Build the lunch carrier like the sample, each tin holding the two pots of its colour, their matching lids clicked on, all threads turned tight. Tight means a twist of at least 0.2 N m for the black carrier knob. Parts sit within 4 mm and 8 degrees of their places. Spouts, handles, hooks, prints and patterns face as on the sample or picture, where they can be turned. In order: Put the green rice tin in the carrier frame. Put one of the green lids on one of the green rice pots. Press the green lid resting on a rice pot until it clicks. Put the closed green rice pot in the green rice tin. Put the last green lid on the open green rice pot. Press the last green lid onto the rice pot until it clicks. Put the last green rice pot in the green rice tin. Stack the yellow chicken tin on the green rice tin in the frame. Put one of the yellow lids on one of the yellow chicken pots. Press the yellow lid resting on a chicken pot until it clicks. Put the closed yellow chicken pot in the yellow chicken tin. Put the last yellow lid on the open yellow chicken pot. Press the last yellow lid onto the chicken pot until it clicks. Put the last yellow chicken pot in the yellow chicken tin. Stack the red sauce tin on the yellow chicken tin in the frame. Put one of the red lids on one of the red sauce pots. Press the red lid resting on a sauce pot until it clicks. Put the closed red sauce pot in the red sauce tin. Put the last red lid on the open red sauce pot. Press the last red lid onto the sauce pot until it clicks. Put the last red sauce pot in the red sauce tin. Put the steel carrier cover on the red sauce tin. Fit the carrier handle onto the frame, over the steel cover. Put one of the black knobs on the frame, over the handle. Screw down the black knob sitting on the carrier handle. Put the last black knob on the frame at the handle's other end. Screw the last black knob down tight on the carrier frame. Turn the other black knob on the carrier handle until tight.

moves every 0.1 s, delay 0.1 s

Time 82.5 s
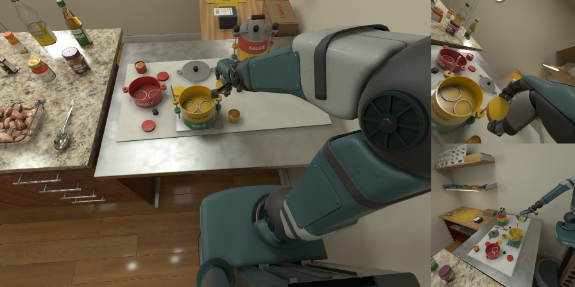C563 R506629370495598521476479595053t515513625i524581626m506582625e535527267 E496562

R524555507505506501500
R515558504503504500500
R510557502502502500500
R506548500
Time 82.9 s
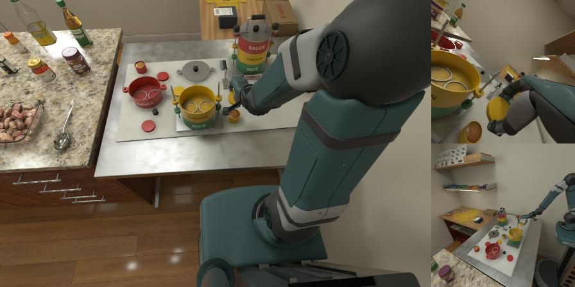C563 R516650372496596528486472595053t515513625i524581626m506582625e533531288 E496562

R503535500501501500500
R501519500
R501507500
R501501500
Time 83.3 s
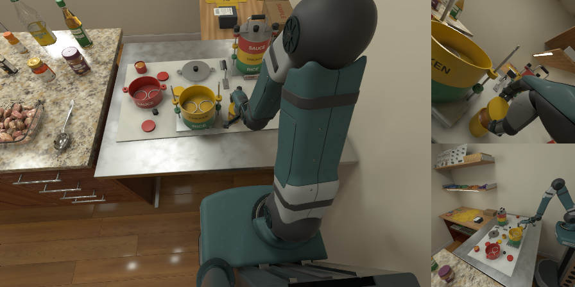C563 R518665372496596529487471595053t515513625i524581626m506582625e531539305 E496562

hold
R500500500
hold
hold
R499510499
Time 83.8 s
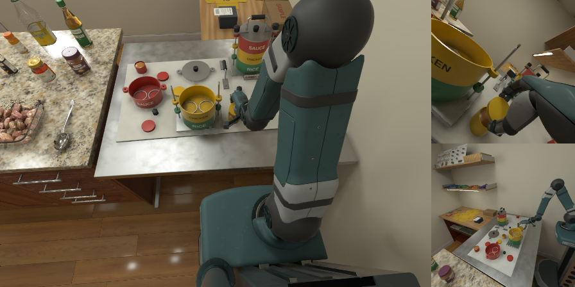C563 R518665373496596529487471595053t515513625i524581626m506582625e531539305 E496562

R498519499500499500500
R498521500
R499516501
R499509502
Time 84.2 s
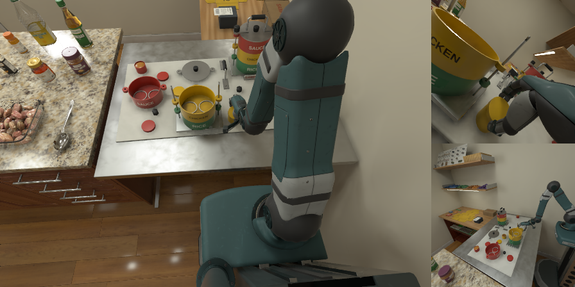C563 R517672372496596529486471595053t515513625i524581626m506582625e530543311 E496562

R499503505
R499500506
R499500506499500500500
R499501505494500499500
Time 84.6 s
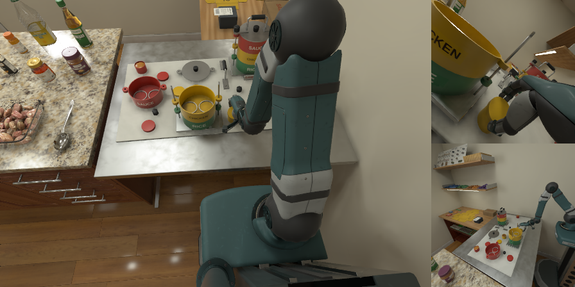C563 R517673374496596529486471595053t515513625i524581626m506582625e529545314 E496562

R500502505489500498500
R500502505487500498500
R499503505487500498500
R499503506487500498500
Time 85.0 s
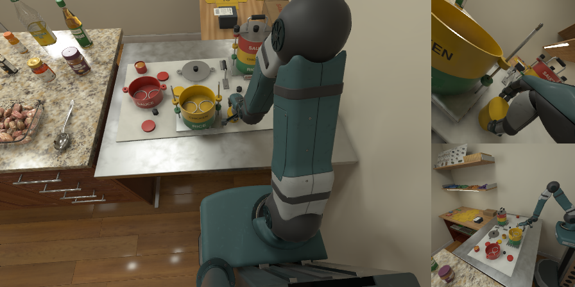C563 R517675376498599515486485598053t515513625i524581626m506582625e530544312 E496562

R499503505487500498500
R500502503491500499500
hold
R500501500500500500500
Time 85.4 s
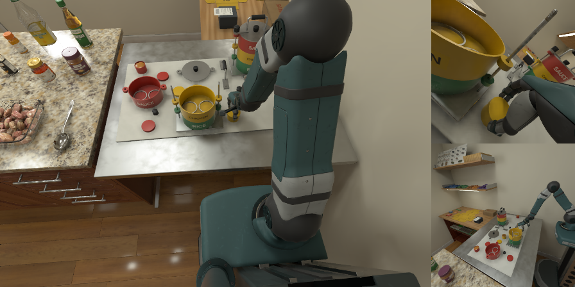C563 R516676377500600500486500599053t515513625i524581626m506582625e530543312 E496562

R500501500
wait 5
R501501500
hold
hold
hold
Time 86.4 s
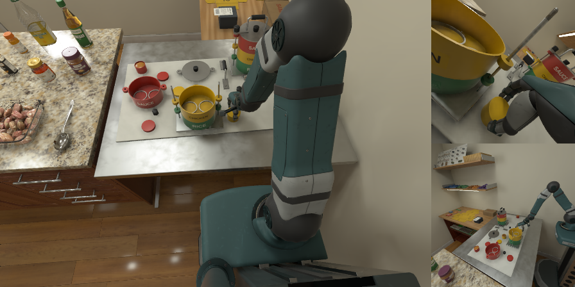C563 R517676377500600500486500599053t516513625i524581626m506582625e530544312 E496562

R500500500t500506500i499497500m500496500
R500499500t499500500i500499500m500499500
Rt500498500i500502500m500502500
R500499500t500496500i500504500m500504500
R500493500t500494500i500507500m500506500
R501487497t500495500i500505500m500504500
R503488488t500498500
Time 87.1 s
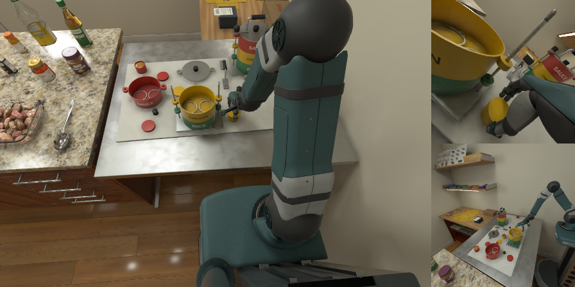C563 R517675377500600500486500599062t515508625i524585626m506586625e530543311 E496562

R505494480
R505501478
R505505481500501500500m500499500
R503507489
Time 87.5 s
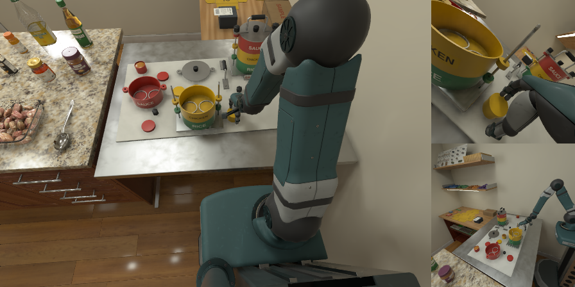C563 R518672370500600500486500599066t515506625i524587626m506588625e531539306 E496562

R501508496
R500509500
R500512499
R500514499m500501501
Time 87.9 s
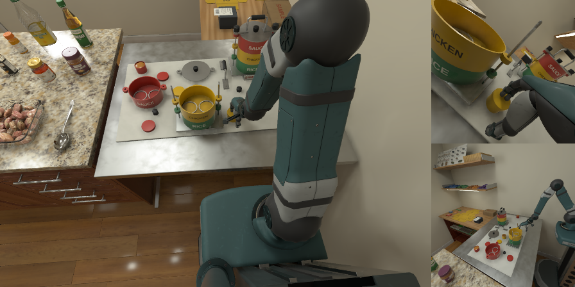C563 R519674368500600502487498599065t515506625i524587625m506587625e531540307 E496562

R500515499
R501515499
Rm500502502
R501511499
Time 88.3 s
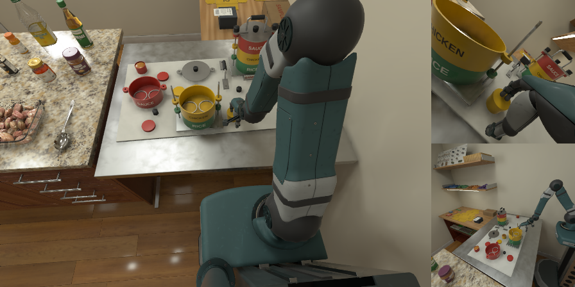C563 R518675369499600505487495599065t515506625i524587625m506586624e530541309 E496562

R501507499m500503502
R501503499
R500500499
R500498500
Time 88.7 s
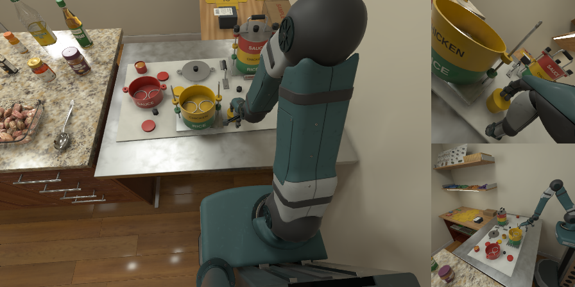C563 R519674368499600504487496599066t515506625i524588625m506587625e531540307 E496562

R500496502t500499500i500501500m500504501
R499494510
R497492518m500500499
R496495523t500499500
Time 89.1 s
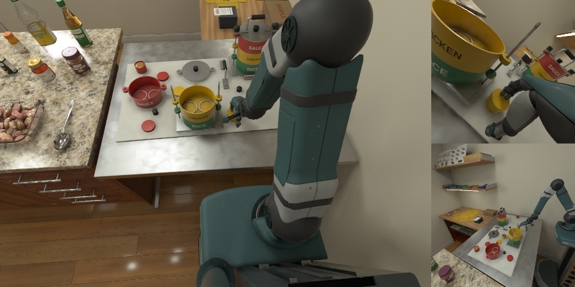C563 R519672369500600501487499599068t515506625i524588626m506591626e531539306 E496562

R496498523
R498500515
R499500506500500500500
hold
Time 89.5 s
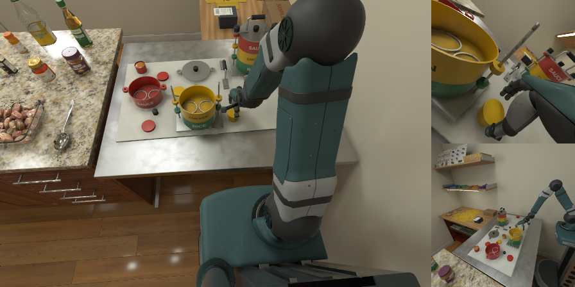C563 R517671377500600500487500599068t515505625i524589626m506589625e531541308 E496562

R500500500
hold
hold
R500507499
R499513499
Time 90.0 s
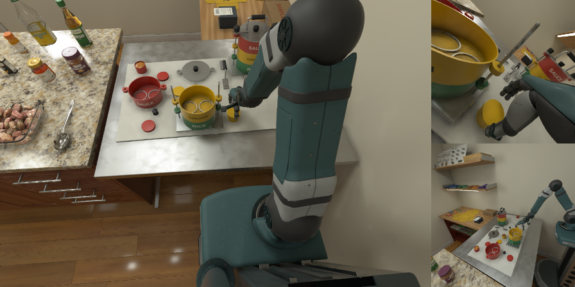C563 R517671377500600500487500599068t515505625i524589626m506589625e531541308 E496562

R499515500
R500511500t500504500i500496500m500495500
R500507500
R500503500i500496500m500495500
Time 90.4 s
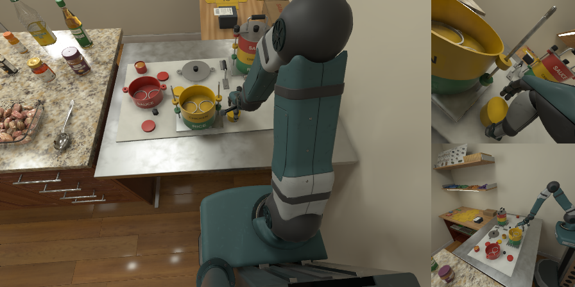C563 R517676377500600500487500599067t515506625i524588626m506588625e530544312 E496562

R500502500t500503500i500495500m500495500
Rt500503500m500495500
Rt500503500i500495500m500495500
Rt500499500i500495500m500499500
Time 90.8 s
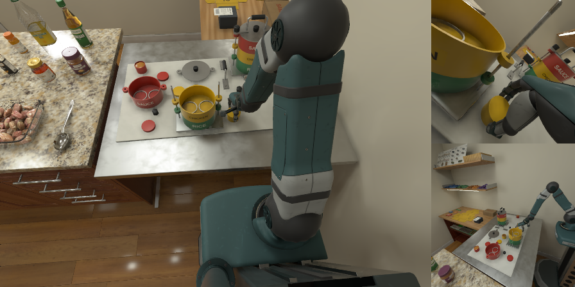C563 R517677377500600500487500599057t515510625i524582626m506582625e530544313 E496562

Ri500499500m500501500
Rt500504500i500499500m500498500
Rt500510499i500498499m500495499
Rt501514499i499495500m500494499
Rt501512499
R500499500t500512499i499493500m500492499
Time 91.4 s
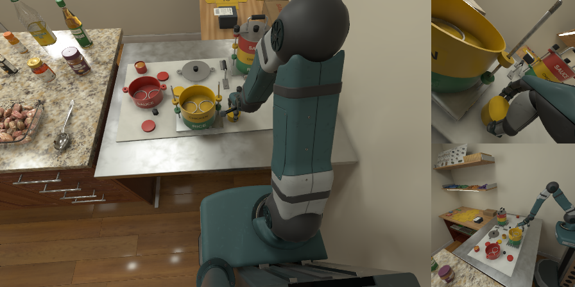C563 R517677377500600500487500599054t515511624i524580626m506580625e530545313 E496562

R500498500i500493499
R500491500
R500485500t501513499
R500482500
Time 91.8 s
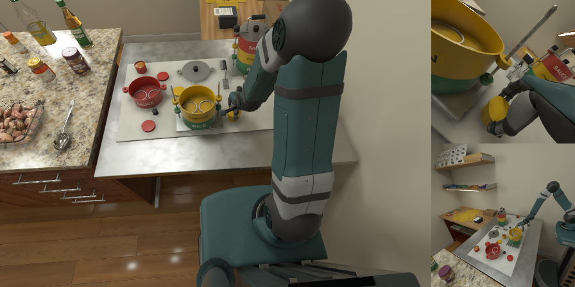C563 R517675377500600500487500599053t515511624i524579625m506579626e530544312 E496562

R500484500
R500489500
hold
hold
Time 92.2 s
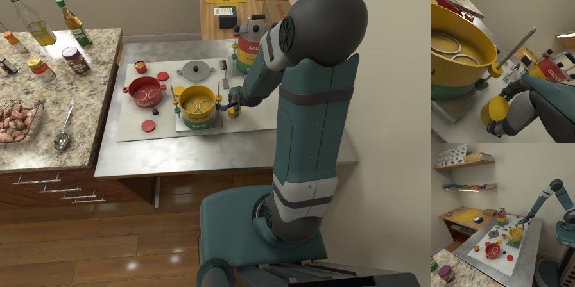C563 R517670377500600500487500599053t515511624i524579625m506579626e531540307 E496562

hold
hold
R501487496501499499500
R501474490502497498500
R499464479504495498500
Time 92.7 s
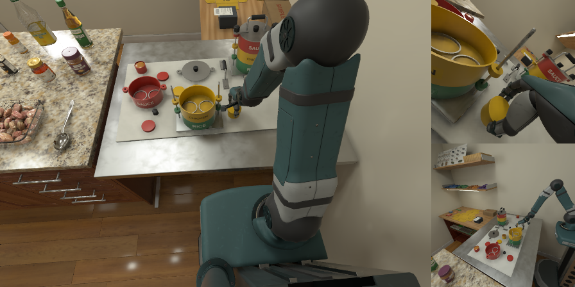C563 R517668376500600500486500599053t515511624i524579625m506579626e531539305 E496562

R494461470505493498500
R486461467505492499500
R478463468505491500500
R469466475503491501500
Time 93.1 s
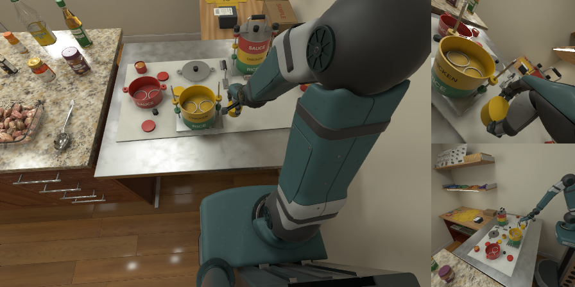C563 R515653367503600507477494597053t515511624i524579625m506579626e533530285 E496562

R461470484501490502500
R455476500499490501500
R454483515497490500500
R458493531496492498500
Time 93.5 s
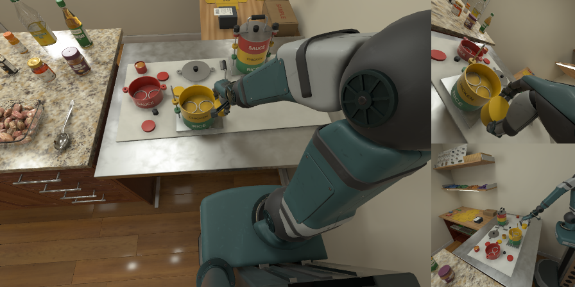C563 R501641361500599511464490593053t515511624i524579625m506579626e533527272 E496562

R467500539497493497500
R478506536498495496500
R488508526499497497500
R495505514
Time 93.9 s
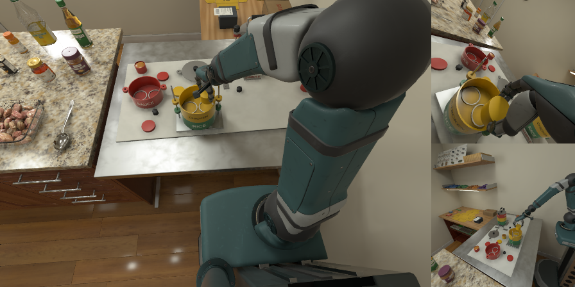C563 R488640374504600506455497589053t515511624i524579625m506579626e528530284 E496562

hold
R500500501
hold
hold
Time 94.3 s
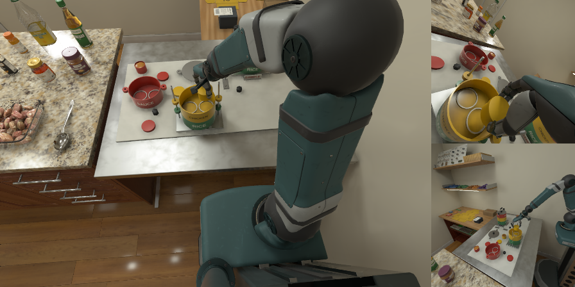C563 R487641378505600506454497589053t515511624i524579625m506579626e526532289 E496562

hold
hold
hold
R500512500
R500525500
